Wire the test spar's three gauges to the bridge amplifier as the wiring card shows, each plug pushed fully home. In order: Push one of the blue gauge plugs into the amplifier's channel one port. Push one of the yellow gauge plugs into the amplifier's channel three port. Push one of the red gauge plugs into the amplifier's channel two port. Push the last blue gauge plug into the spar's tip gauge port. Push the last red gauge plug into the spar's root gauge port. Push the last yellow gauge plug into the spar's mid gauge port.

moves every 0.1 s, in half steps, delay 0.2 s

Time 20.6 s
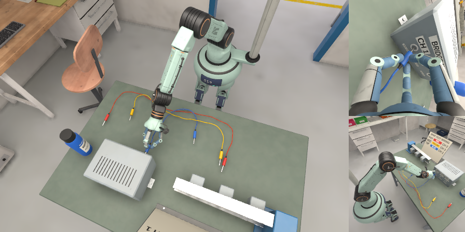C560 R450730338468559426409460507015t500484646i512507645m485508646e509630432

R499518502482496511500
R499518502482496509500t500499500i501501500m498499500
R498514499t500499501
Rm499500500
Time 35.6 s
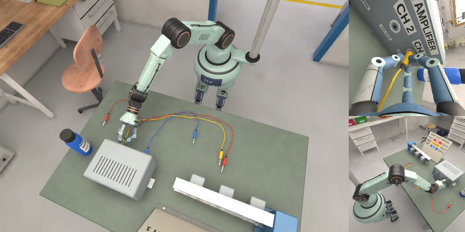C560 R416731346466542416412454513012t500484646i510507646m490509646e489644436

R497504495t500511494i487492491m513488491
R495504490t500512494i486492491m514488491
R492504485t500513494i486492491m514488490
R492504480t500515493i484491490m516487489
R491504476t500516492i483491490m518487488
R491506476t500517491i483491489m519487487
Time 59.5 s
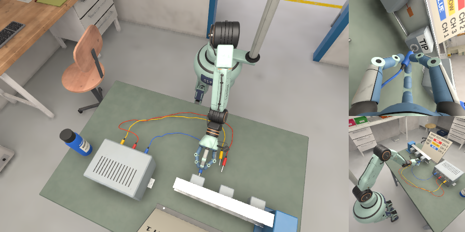C560 R513732312467542416412455512014t500485646i513508646m488510646e538635416

R498506499t500499500m499497500
R498508499
R499510497
Ri499500500
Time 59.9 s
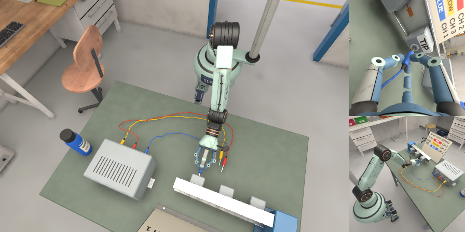C560 R513732312467542416412455512015t500484646i514508646m488509646e538635416

R497508497
hold
hold
R499506497t500502499i495497498m503498498
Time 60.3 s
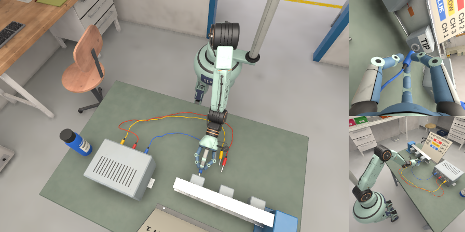C560 R513733313467542415412455512017t500484646i516509646m487508646e538635416

R498506499t500505498i492495497m506496497
hold
R497502497m506497497
R499496497t500503499i490495496m507496497
R499488496t500504498i489495495m508496496
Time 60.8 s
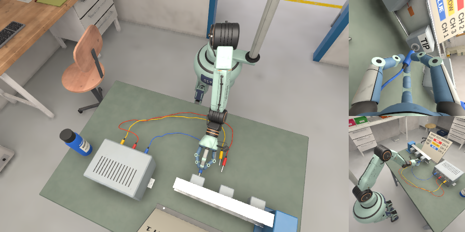C560 R513733313467541415412455512014t500486645i516509646m488507646e538635416

R496490492t500506497i489495495m509496495
R494496487t500507497i490495495m511496494
R490500480t500507497i489494495m512496494
R488502473t500508496i488493494m513495493
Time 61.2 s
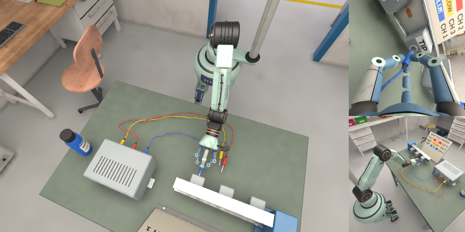C560 R513731312467542416412455512012t500486645i514508646m488505646e538634417

R486502468t500509496i488492493m514495493
R482502465t500510495i487492493m515495492
R484502465i486491492m516494491
R488502473t500511495i485491492m517494491
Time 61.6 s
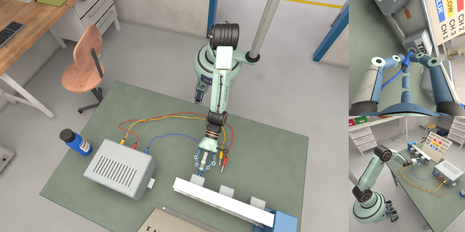C560 R512731309467542416412455512011t500486645i513508645m488504645e538636415

R494502487t500512494i484490490m518493490
R497500497t500513494i483490490m519493489
R499498502t500511495i486492492m516495492
R502496507t500509496i488493494m513496493
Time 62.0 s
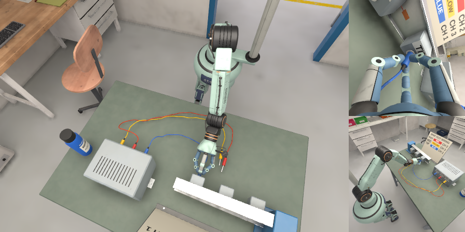C560 R511731306467542416412455512011t500486645i512507645m487503645e537638414

Rt500507497i490494495m511497495
Rt500506498i492495496m509497496
Rt500504499i493496497m508498497
Rt500503498i495497497m506498497
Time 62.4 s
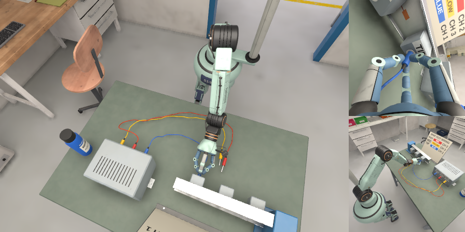C560 R511731307467542416412455512012t500486645i513507645m487504645e537637415

Rt500502499i497498499m504499498
Rt500501499i499499499m502500499
R499500502t500499500i501501500m499501500
R501498503t500497500i503502500m498502500
R501496504t500497500m497502500
R501496503i501501500
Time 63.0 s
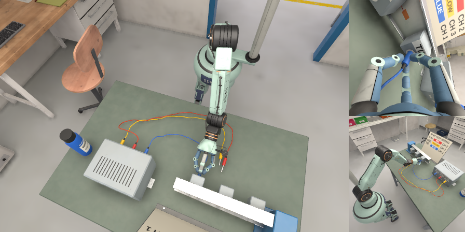C560 R511731307467542416412455512016t500484646i514508646m486505646e537637415

Rm498501500
Rt500499500i501500500m498502500
Ri502501500m499503500
R499498502t500494500i506503500m496505500
R503486509t500494501i505503501
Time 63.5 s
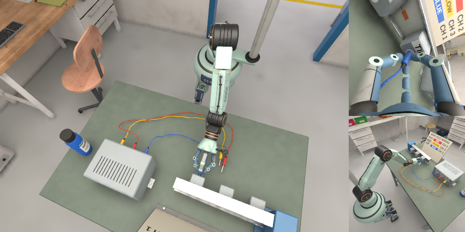C560 R511730307467542416412455512021t500481646i516509646m483507646e538636415

R511470518
R525456532503502499500
R542452544507502498500
R565462551509500497500i501500500m499501500
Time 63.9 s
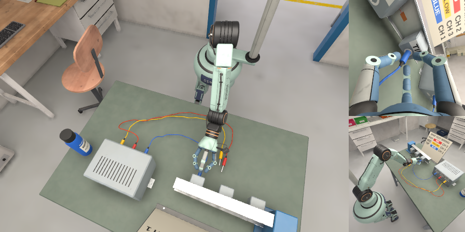C560 R512727309467542416412454512032t500475647i521512646m479512646e538633418

R583480553511500493500
R591500550513502494500
R592518546515502494500
R583536541513500494500
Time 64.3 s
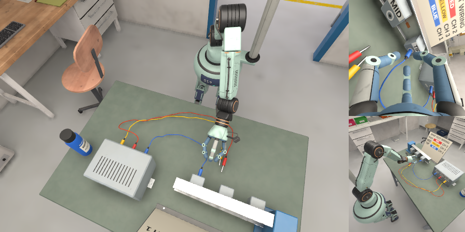C560 R525719320467548419411456510033t500475647i521512647m478512646e545622428

R573548535510500495500
R554554527509502497500
R540552520507500498500
R525542513
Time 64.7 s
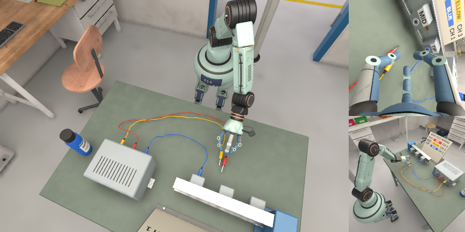C560 R543726330468556424409459507034t500475647i522512647m478513646e553621429

R515532507501500498500
R508518503
hold
R500500500
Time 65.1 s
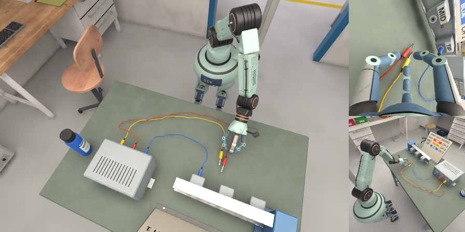C560 R549736333469559425409459506034t500475647i522512647m478513646e556625425

hold
R500500500
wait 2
R498510499
R498522499502502501500
R497528497
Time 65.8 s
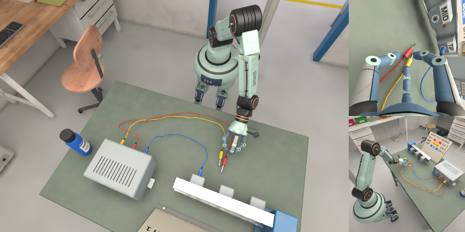C560 R550736333469559425409460506034t500475647i522512647m478513646e557625424

R495526496500502500500
R489520494
R485514489
R482508484
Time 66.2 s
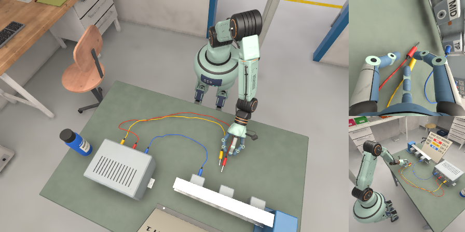C560 R549742332468559426409460507034t500475647i522512647m478513646e557629421

R482504479
R485502476
R487502475t500505500i495497500m504497501
R491504478i491495500m509494500
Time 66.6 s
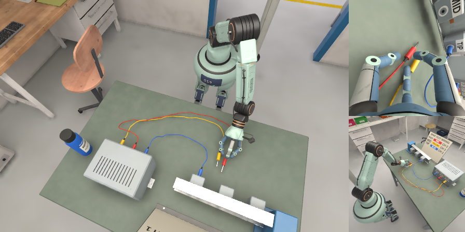C560 R545743329468559426409460508033t500476647i522512647m479513646e555631419

R491506482t500505500i495498500
R495504490t500505500i495497500m505497500
R497504497t500502500i499500500m500499500
R498504499t500503499i494497498m504497498
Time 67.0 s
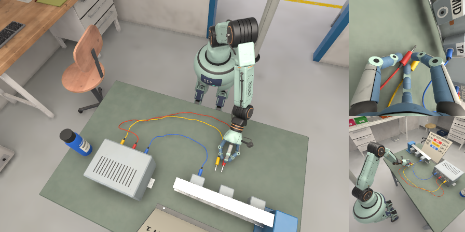C560 R543744325468559426409460507020t500481646i516509647m485509647e554633417

R497506501t500503498i494496497m505496497
Rt500504498i494496497
R497506501i496497498m505495498
R498506499m505495498
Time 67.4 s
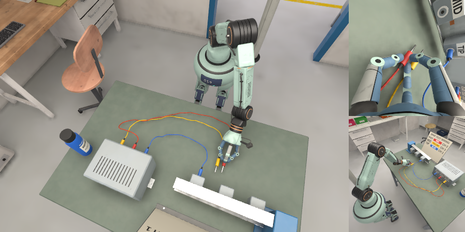C560 R543744324468559426409460507013t500484646i511507646m488509646e554634417

hold
R500506500
Ri499500500
hold
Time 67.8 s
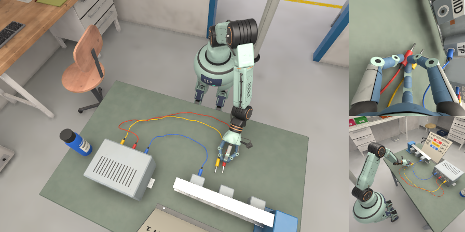C560 R542745324468559426409460508009t500485645i508504644m489510646e554634416

hold
R500492500
R503474497
R516456489m503495497
R535446478500502500500t500502500i501501501m502496499
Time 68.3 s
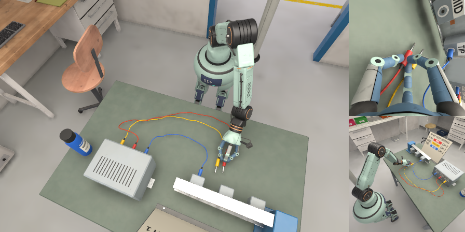C560 R542744324468559426409460507009t500484645i507504644m490510646e554633417

R556454464
R571468452500502500500m502496498
R580478444
R582484443500502500500
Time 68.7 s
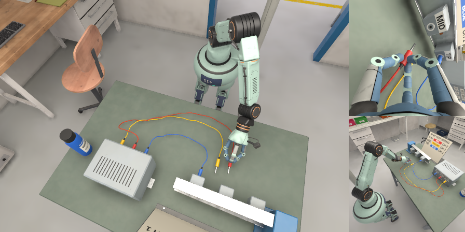C560 R549735320467560427409460508010t500484646i508505644m489509647e557630420

R577486446498502499500
R566488448498502499500
R551490450
R534492455
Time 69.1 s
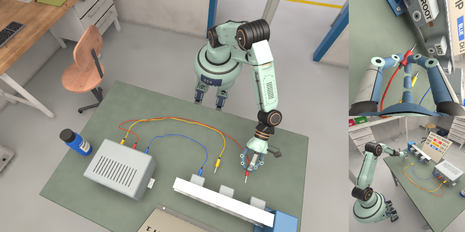C560 R566731308465560428409459510011t500483647i508505645m489509646e566637416

R517494463
R503498472
R498500482
R498500493
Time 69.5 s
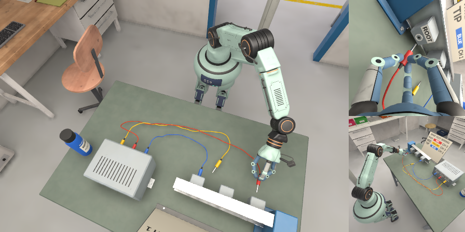C560 R575729298465560428409459511011t500483647i508505645m489509646e571644412

hold
hold
hold
R496500494503500499500
R492498491t500504498m501497499
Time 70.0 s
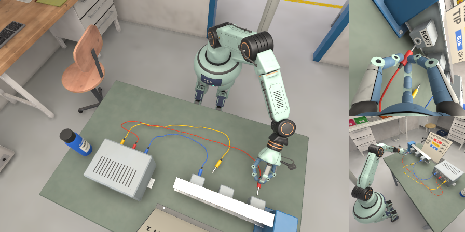C560 R574729296465560428409460510011t500483647i508505645m489509646e571646411

R493498489503498499500
R495500490503498499500
R495500490
R496500488
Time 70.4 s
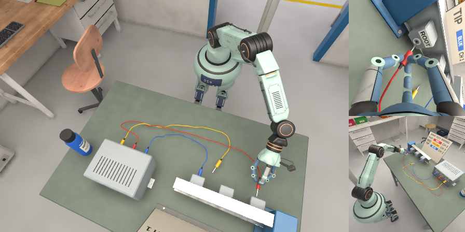C560 R573729294466561429409460509011t500484646i508505645m489509646e570647410

R494500485
R493500483
R492500485
R495500490
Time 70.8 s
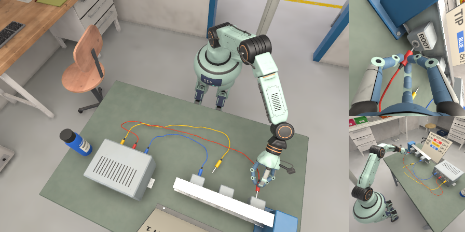C560 R572729292466562429409460509011t500484646i508505645m488509646e569649409

R497500495
hold
hold
R500504500492498504500
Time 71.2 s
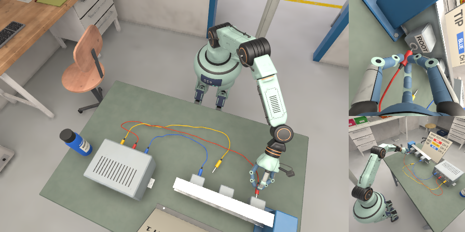C560 R571729289466562429409460509011t500484646i508505645m488509646e569650408

R499510502485496508500
R501516503483496507500t500502499i501500500m502497499
R501518503481496506500t500501499i502501500
R499518502480496508500t500501500i502501501m501497500
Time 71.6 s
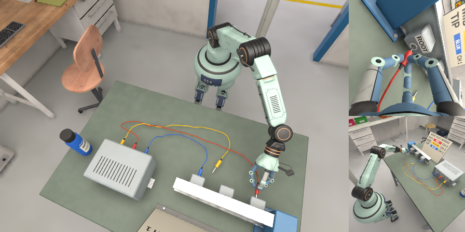C560 R571730289466557425410458510011t500484646i508505645m488510646e569650408

R499516504483496507500m500497500
R499514502490496505500t500500501
Rm498496500
hold
